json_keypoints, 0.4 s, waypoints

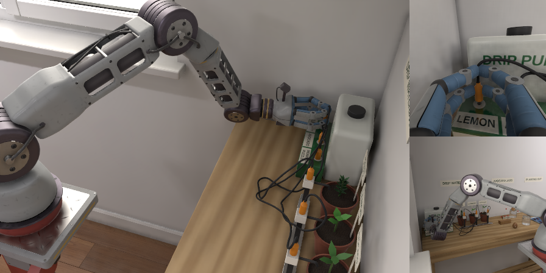R 823 -607 104, 17 -98 0, -98 -17 -2, 0, tips 19 -3 144, 18 5 145, -18 12 145, -18 -11 145. Base. Camera -199 -598 809, 73 25 -63, 33 -95 0
{"arm": {"points": [802.4, -489.0, 104.0, 833.0, -605.5, 104.3, 813.3, -609.0, 103.9], "thumb": [19.1, -3.3, 144.0], "index": [18.4, 5.4, 145.2], "middle": [-18.4, 12.4, 144.9], "ring": [-18.4, -10.5, 144.9]}, "base": [0.0, 0.0, 0.000]}

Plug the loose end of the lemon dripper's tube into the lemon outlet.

{"arm": {"points": [802.4, -489.0, 97.0, 833.0, -605.5, 97.2, 813.3, -609.0, 96.9], "thumb": [18.1, 32.9, 114.0], "index": [18.4, -45.4, 93.1], "middle": [-18.4, -39.5, 97.8], "ring": [-18.4, 40.5, 96.6]}}
